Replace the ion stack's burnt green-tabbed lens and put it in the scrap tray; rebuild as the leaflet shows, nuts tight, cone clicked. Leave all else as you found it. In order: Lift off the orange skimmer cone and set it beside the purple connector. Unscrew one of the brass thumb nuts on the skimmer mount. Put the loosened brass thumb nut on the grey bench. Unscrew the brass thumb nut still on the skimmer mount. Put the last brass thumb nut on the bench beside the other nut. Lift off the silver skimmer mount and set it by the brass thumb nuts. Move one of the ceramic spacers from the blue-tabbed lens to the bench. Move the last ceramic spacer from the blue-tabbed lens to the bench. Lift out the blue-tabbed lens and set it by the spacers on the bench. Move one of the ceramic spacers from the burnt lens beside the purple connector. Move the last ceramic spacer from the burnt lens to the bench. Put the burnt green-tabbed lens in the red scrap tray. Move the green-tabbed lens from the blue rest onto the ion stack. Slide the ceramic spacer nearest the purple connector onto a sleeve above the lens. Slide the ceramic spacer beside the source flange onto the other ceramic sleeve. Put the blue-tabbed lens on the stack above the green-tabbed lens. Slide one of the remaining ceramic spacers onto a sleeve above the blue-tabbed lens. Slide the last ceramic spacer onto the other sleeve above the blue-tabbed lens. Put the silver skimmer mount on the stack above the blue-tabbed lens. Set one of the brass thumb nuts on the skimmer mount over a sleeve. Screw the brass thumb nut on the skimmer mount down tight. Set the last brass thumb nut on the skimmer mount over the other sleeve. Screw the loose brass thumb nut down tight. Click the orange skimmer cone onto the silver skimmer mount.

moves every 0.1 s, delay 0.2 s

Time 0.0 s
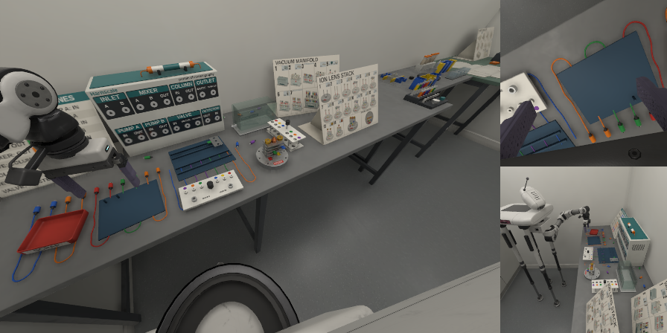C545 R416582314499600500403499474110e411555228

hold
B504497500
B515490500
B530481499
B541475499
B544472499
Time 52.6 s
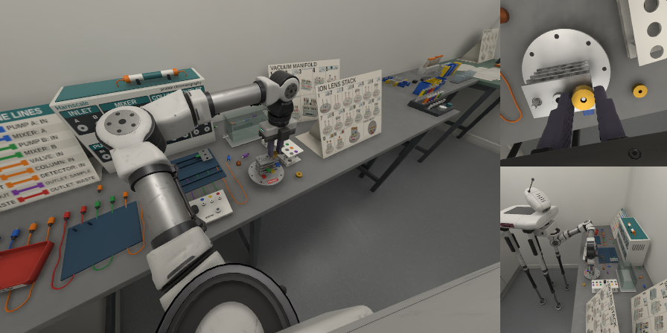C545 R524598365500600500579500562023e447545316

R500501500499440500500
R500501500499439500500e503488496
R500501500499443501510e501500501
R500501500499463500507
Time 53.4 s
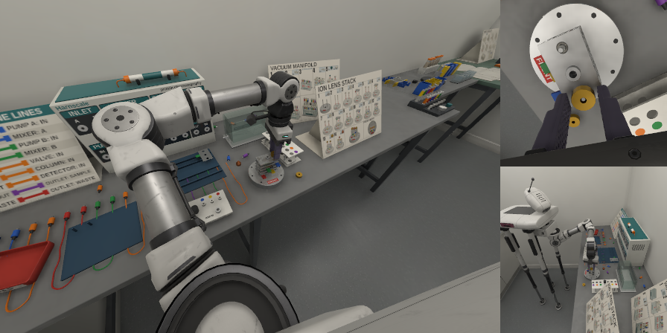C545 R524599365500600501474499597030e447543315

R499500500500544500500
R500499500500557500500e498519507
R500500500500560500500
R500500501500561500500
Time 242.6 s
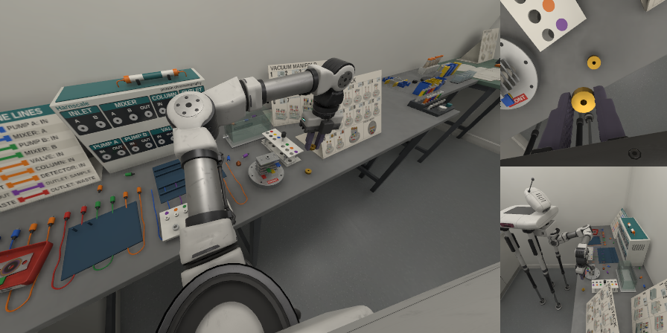C545 R551591364500600500592500539023e470543327

R464502495500459500500e468503487
R464502496500459500500
R464501496500459500500e471501484
R464501495499459500500e471506485
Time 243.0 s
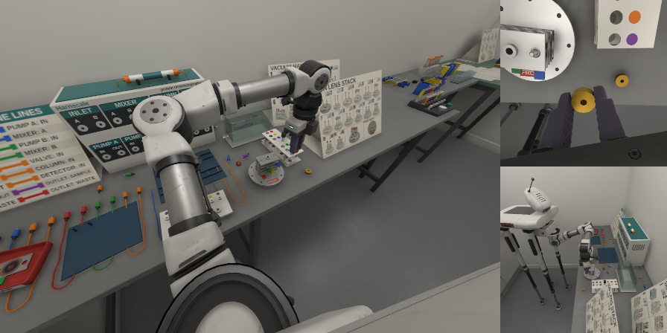C545 R536592362500600501557499582023e457543321

R463502495499459500500e472502482
R464501496500461501500e475493478
R465501495500470501500
R467501495500480500500
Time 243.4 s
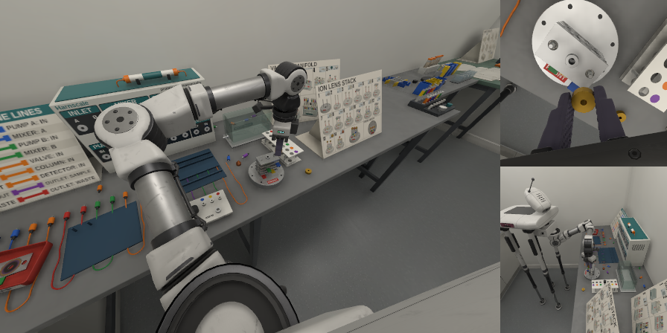C545 R523593360500600501511499599023e445543313

R474501497
R483500498500497500500
R493500499
hold
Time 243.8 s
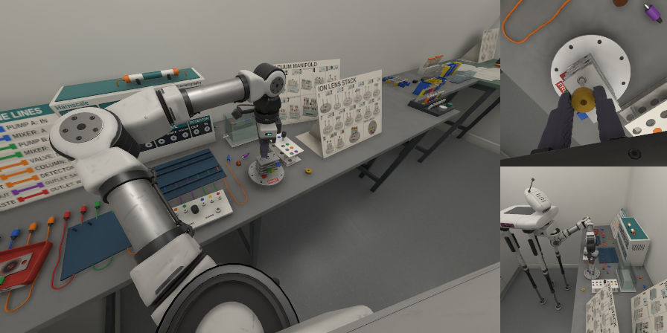C545 R512593359500600501493499600023e438542306

hold
R500506500
R499511500
R499511500
R500507501
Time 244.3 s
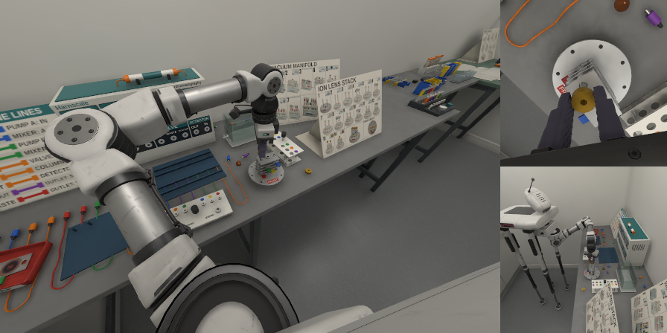C545 R512595359500600501493499600023e437542306

R500506500
R500507500
R500506500
R500504500
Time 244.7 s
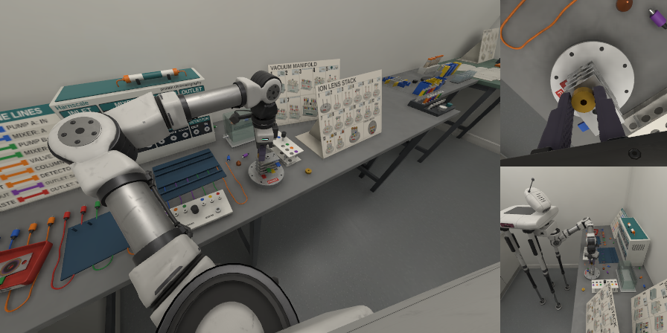C545 R512598359500600501493499600023e437544306

hold
hold
R500502500500522501500
R500502500500544501500
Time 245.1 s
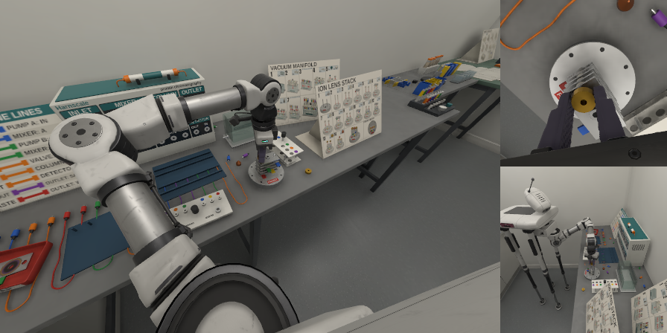C545 R512599359500600501493499600023e437544307

R500502500500557500500e497520507
R500502500500558500500
R500502500500558500500
R500502500500558500500
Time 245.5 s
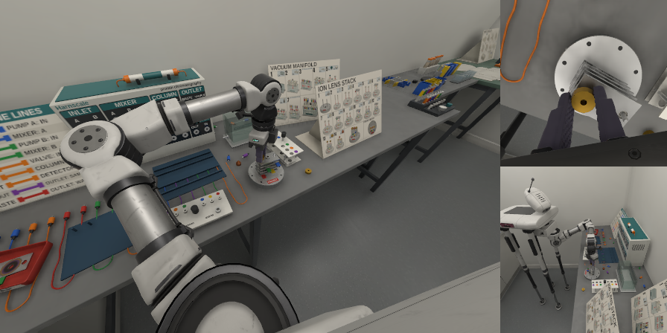C545 R512599359500600501565500576023e436550309

R500502500500558500500e499519506
R500502500500558500500e500509503
R500502500500558500500e500501500
R500502500500558501500
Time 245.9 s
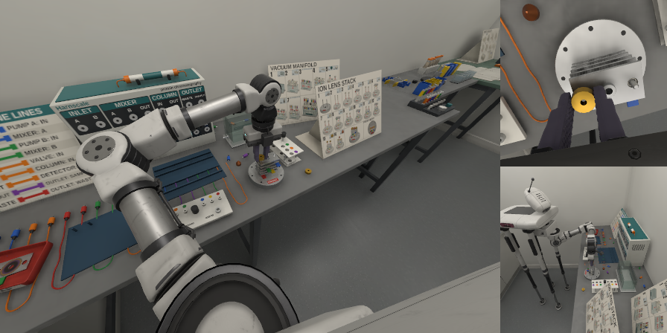C545 R512599359500600501599500517023e436556311

R500502500500558501500e499508502
R500502500500559500500e500499500
R500502500500559500500
R500502500500558500500e499503500
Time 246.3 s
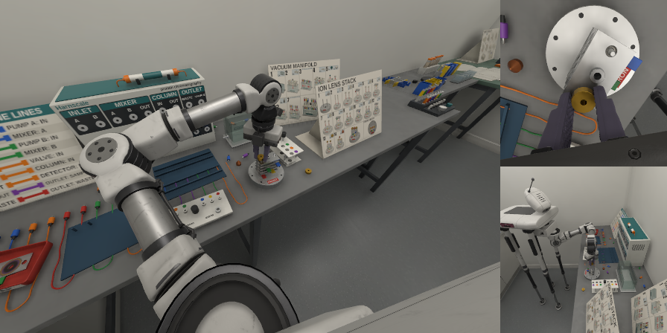C545 R512599359500600501581501441023e436556311

R500502500500558500500e500498499
R500502500500558500500
R500502500500558501500e500502501
R500502500500558501500e500497499
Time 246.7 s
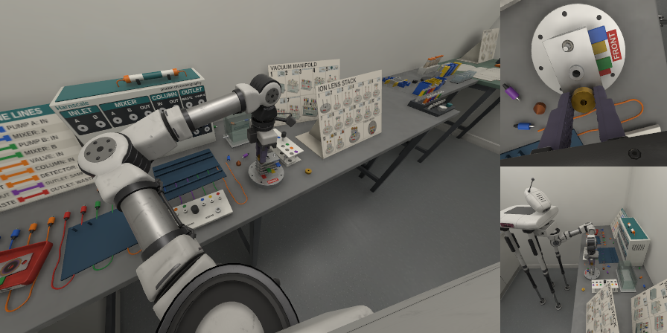C545 R512599359500600501505501400023e435556311

R500502500500558500500
R500501500500558500500
R500501500500558500500e500500500
R500501500500558500500e500496499
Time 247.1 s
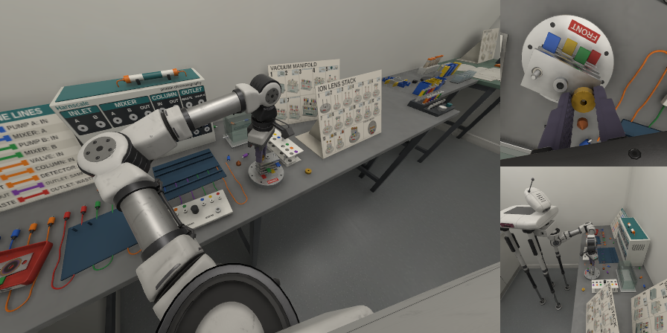C545 R512599359500600501432500427023e436557311

R500501500500557500500
R500501500500557500500e500498499
R500501500500558500500
R500501500500558501500e500503501
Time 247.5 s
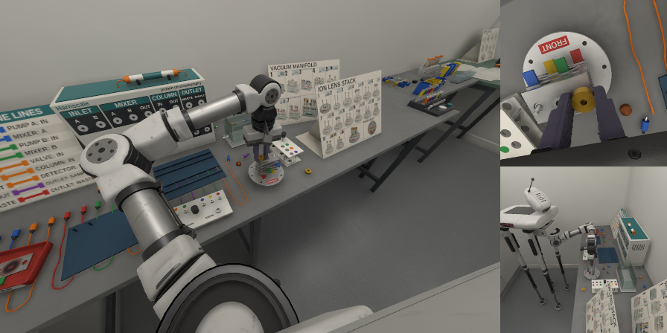C545 R512599359500600500401500488023e436556311

R500501500500557501500
R500501500500554500510
R500501500500535500507
R500501500500515500500
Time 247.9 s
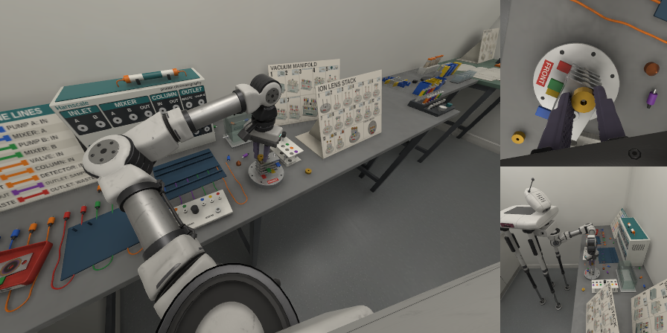C545 R512599359500600500421500562023e436559312

hold
hold
hold
hold
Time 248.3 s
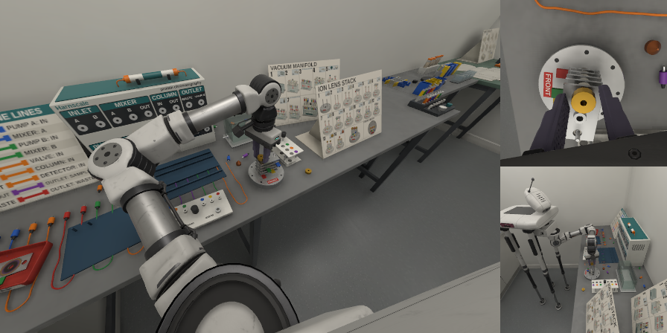C545 R512599359500600500430500571030e436560312

R500499500
R500498500500496500500
R500498500500477500500
R500499500500455500500
R499499500500443500500
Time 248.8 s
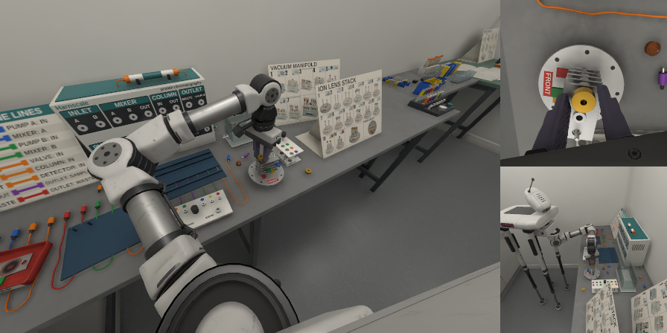C545 R512599359500600500422500563030e436559312

R500499500500440500500
R500500500500440500500
R500500500500440500500
R500500500500440500500
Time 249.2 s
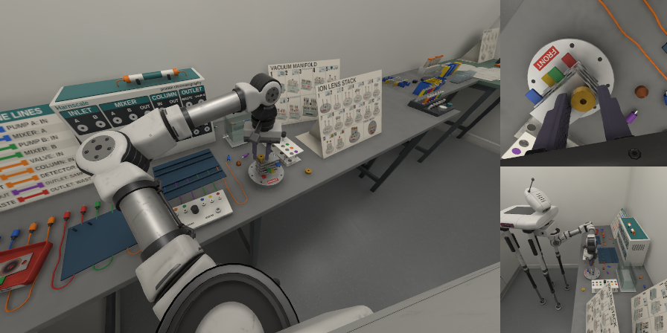C545 R512599359500600501401500487030e436553310

R500500500500440500500
R500500500500440500500
R500500500500440500500e501492497
R500500500500440500500e500496498
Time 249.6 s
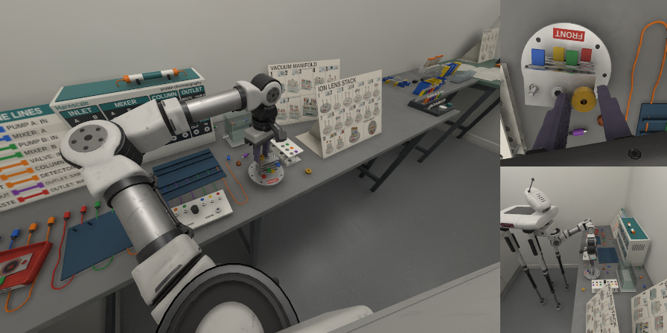C545 R512598359499600501452500412030e437546308

R500500500500440500500e499501500
R500500500500439500500e499501500
R500500500501439500500e500498499
R500500500501440500500e499502500
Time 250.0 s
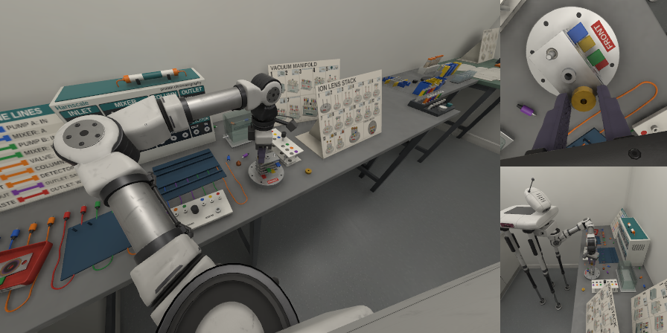C545 R512599359499600500523501403030e437545307

R500500500500440500500
R500501500500440499500e499504501
R500500500500440500500
R500500500500440500500e499502500
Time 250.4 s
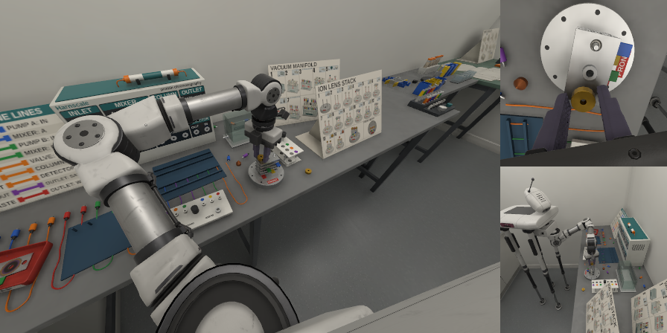C545 R512599359500600501592501461030e437545307

R500499500500440500500e500500500
R500500500500440500500e500500500
R500500500500440500500e499501500
R500500500500440500500e500500500
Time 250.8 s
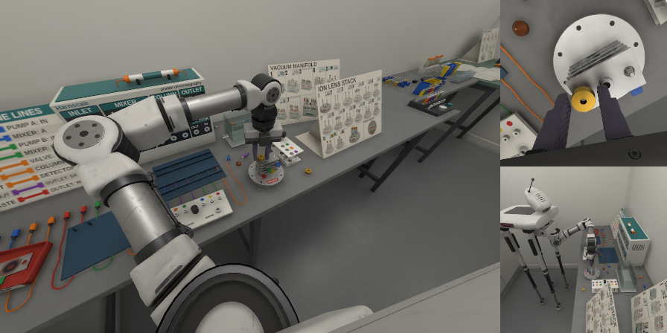C545 R512599359499600500591500542030e437545307

R500500500500440500500e499505502
R500500500500439500500
R500500500500439500500e502489496
R500500500500440500500e503486495
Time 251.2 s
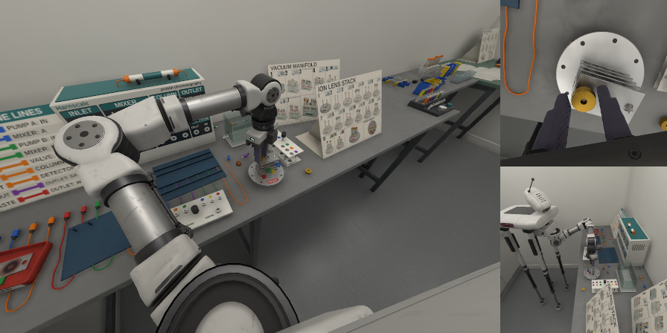C545 R512599359500600500539500592030e437545307

R500500500500444500500e501498499
R500500500500463500500
hold
R500500500500497500500
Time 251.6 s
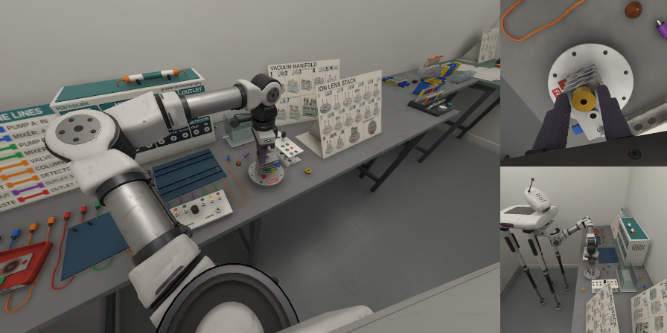C545 R512598359500600501467499594030e437542306

R500500500500500500470
hold
hold
hold
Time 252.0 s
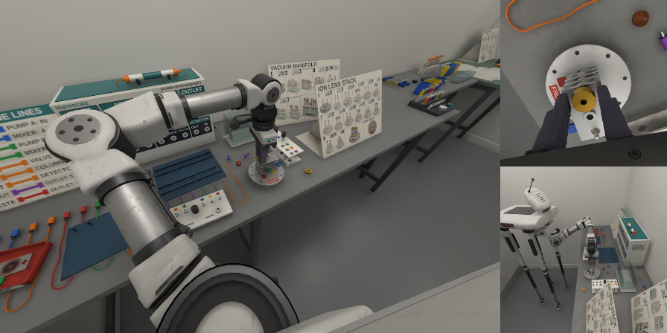C545 R512598359500600501466499594030e437542306

hold
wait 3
R500500500500523500500e498511504
R500500500500546500500
R500500500500559500500
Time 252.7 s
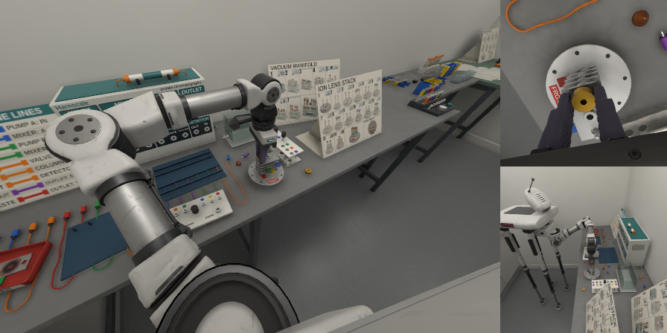C545 R511598359499600501475499597023e437543307

R500500500500560500500
R500500500500560500500
R500500500500560500500e499519507
R500500500500560500500
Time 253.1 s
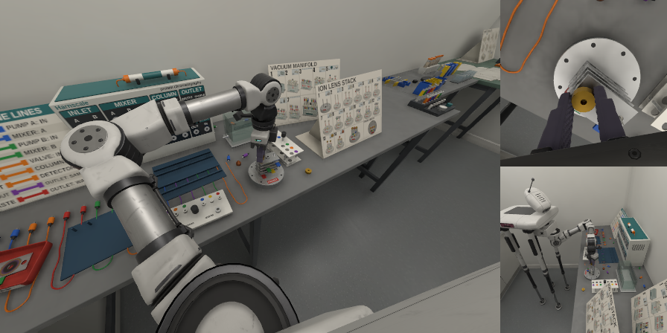C545 R512598359499600501555500584023e436551309

R500499500500561500500
R500499500500561500500e500500500
R500499500500560500500
R500499500500560500500e500496499
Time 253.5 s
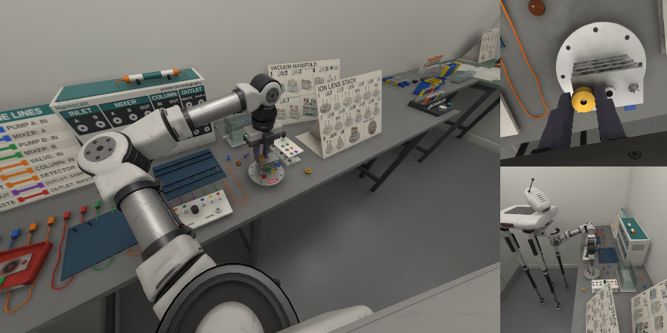C545 R512599359500600501599500515023e436556311

R500499500500560500500e500497499
R500499500500560500500
R500499500500560500500e500501500
R500499500500560500500e500497499
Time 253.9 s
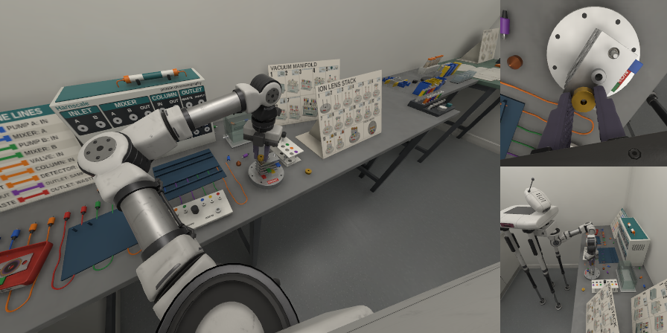C545 R512599359500600501578501437023e436556311

R499499500500560500500
R499499500500561500500e500500500
R500499500500561500500e501497500
R500499500500560500500
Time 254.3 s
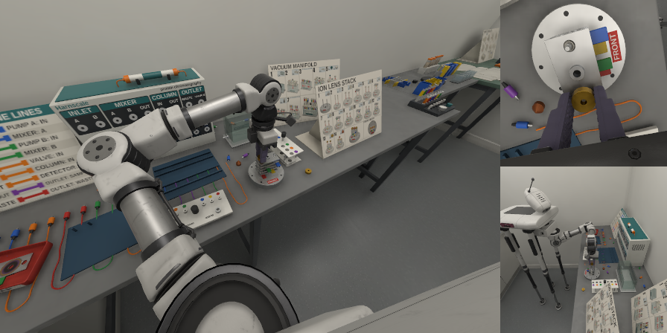C545 R512599359500600500516500401023e435556311

R500499500500560500500e500497499
R499499500500560500500
R499499500501560500500e500504501
R500499501501560500500e500497499
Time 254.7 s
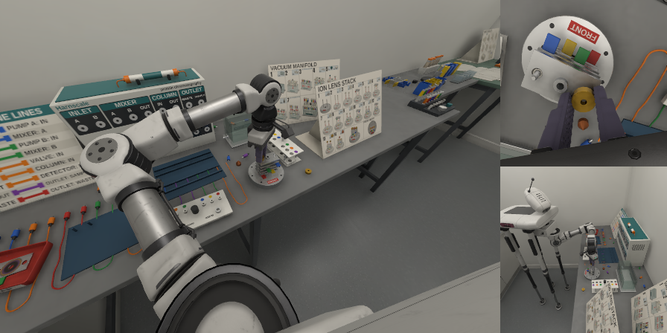C545 R512599359500600500430500429023e436556311

R500499501500560500500
R500499501500560500500e500502501
R500499501500560500500e500497499
R500499501501561500500e500495498
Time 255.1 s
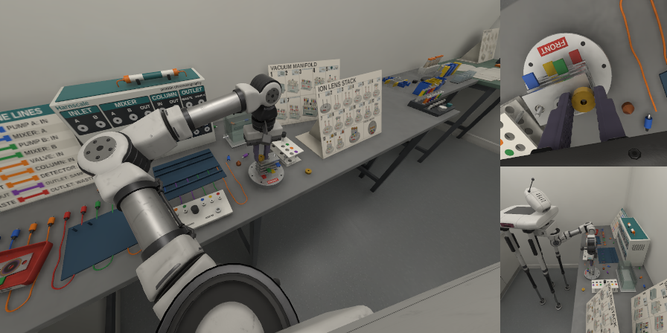C545 R512599359500600500400500494023e436557311

R500499501501557500510
R500499501501537500507
R500499501500515500500
hold
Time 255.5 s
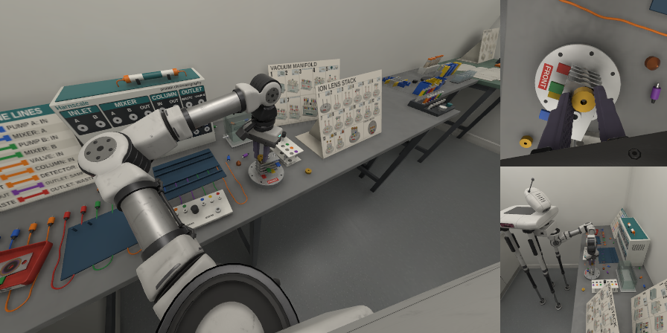C545 R512598359500600501428499570030e436557311

R500500499500496500500
R500500499500477500500
R500500500500455500500
R500500500500443500500
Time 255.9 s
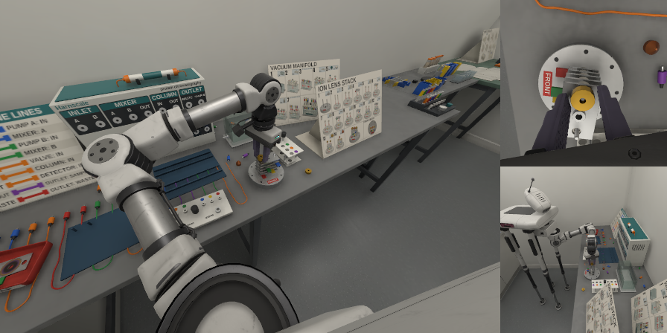C545 R512598359500600501427499568030e436556311

R500500500500440500500
R500500500500440500500
R500500500500440500500
R500500500500440500500
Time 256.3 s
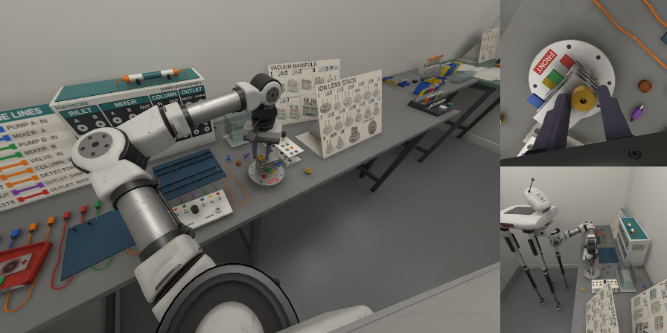C545 R512598359499600501401499487030e436550309

R500500500500440500500e501489496
R500500500500440500500e500495498
R500500500500440500500e499503501
R500500500500440500500e498503500
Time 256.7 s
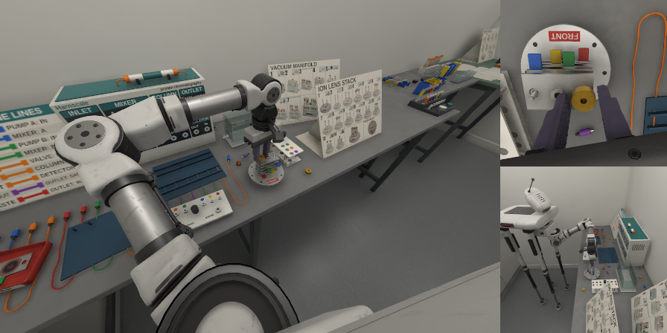C545 R512598359499600501435500424030e437545307

R500500500501440500500
R500500500501439500500e500499499
R500500500500439500500e499500499
R500500500500440499500e498507502
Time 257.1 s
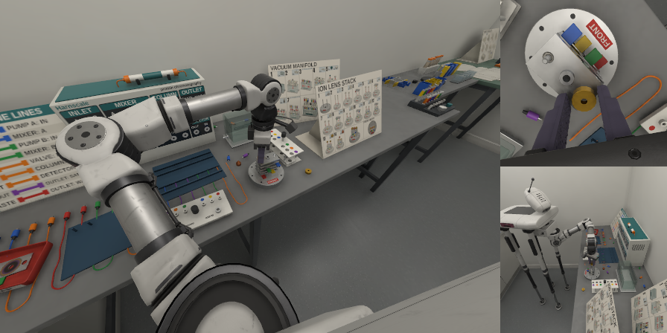C545 R511599359499600501523501403030e437545307

R500500500500440500500e500500500
R500500499500440500500e499502500
R500500500500440500500e500500500
R500500500500440500500e500498499
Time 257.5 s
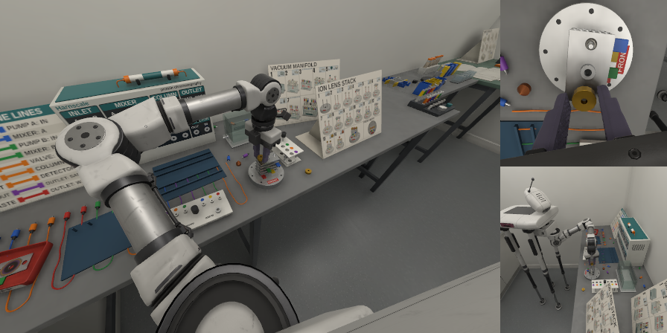C545 R512599359499600501588501452030e437545307

R500500500500440500500e500500500
R500499500500440500500e500498499
R500500500500440500500e499503501
R500500500500440500500e500500500
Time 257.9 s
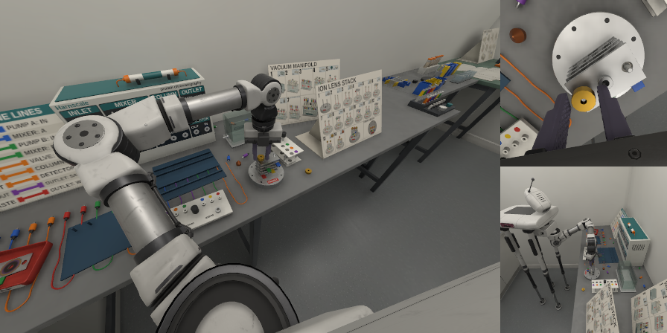C545 R512599359500600501595500532030e437546307

R500500500500440500500e500502501
R500500500500439500500e500500500
R500500500500439500500
R500500500500440500500
